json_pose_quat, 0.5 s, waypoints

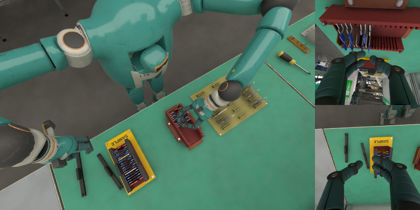R 342 -389 236, 0 0 -100, 0 100 0, 21, tips 0 -20 145, 12 18 147, -12 18 147. L 420 -12 100, -9 -63 -77, 100 -6 -7, 9, tips 0 14 145, 12 -13 146, -12 -13 146. Base. Camera 501 -175 713, -32 17 -93, 53 85 -3
{"right": {"position": [0.342, -0.389, 0.236], "rotation": [0.002, -0.001, -1.000, 0.000], "gripper": 0.021, "thumb": [0.000, -0.020, 0.145], "index": [0.012, 0.018, 0.147], "middle": [-0.012, 0.018, 0.147]}, "left": {"position": [0.420, -0.012, 0.100], "rotation": [0.206, 0.678, 0.654, -0.265], "gripper": 0.009, "thumb": [0.000, 0.014, 0.145], "index": [0.012, -0.013, 0.146], "middle": [-0.012, -0.013, 0.146]}, "base": [0.000, 0.000, 0.000]}

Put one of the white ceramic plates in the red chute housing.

{"right": {"rotation": [-0.001, -0.001, -1.000, 0.000], "gripper": 0.022, "index": [0.012, 0.019, 0.146], "middle": [-0.012, 0.019, 0.146]}, "left": {"position": [0.432, 0.033, 0.126], "rotation": [0.155, 0.689, 0.675, -0.212], "gripper": 0.011, "middle": [-0.012, -0.014, 0.147]}}
